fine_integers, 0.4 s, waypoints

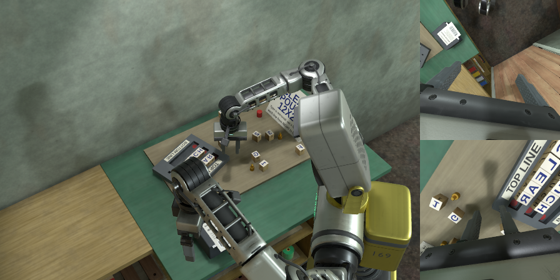R 416 -343 80, 1 0 -100, 97 23 0, 37. L 371 233 448, 0 0 -100, 0 100 0, 110. Base. Camera 160 836 1453, 18 -65 -74, -97 -23 -4
41578,-34340,7964,19508,24548,22,3686,37144,23295,44830,-5,-31409,29,11000,0,0,0

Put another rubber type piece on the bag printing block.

31390,-33844,6949,11153,29401,-41,3686,37113,23390,44847,-5,-31417,20,11000,-28,5,-3
